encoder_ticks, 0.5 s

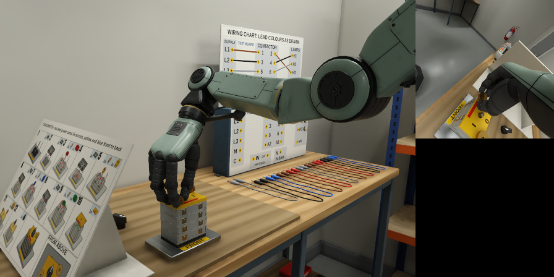R joints -20 41 54 37 -101 -97, 598 315 142, 1 0 -100, -54 84 0, 19, tips 20 37 149, 31 75 150, 8 75 150, -13 49 79. Torso joints 796. Base. Camera -62 516 399, 91 -37 -19, -37 -93 2
1818,2513,2668,2467,896,943,19,20,37,149,31,75,150,8,75,150,-13,49,79,796,0,0,2048

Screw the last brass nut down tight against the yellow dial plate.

1827,2439,2801,2471,955,1131,1,21,52,144,30,67,148,8,68,147,-13,48,76,796,0,0,2048
